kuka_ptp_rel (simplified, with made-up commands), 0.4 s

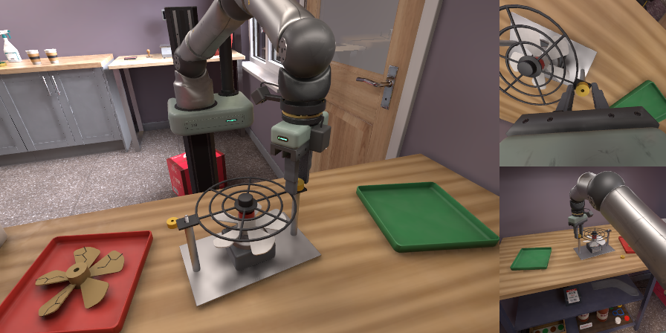R joints -24 57 -30 56 27 72 141, 710 122 986, 0 0 -100, -60 80 0, 33. Torso joints 561. Base. Camera 1082 -63 1258, -84 22 -50, 27 96 -3

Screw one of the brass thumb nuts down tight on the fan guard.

PTP_REL {A1 2.01, A2 -0.84, A3 4.79, A4 -0.25, A5 -4.32, A6 -0.55, A7 -22.48}
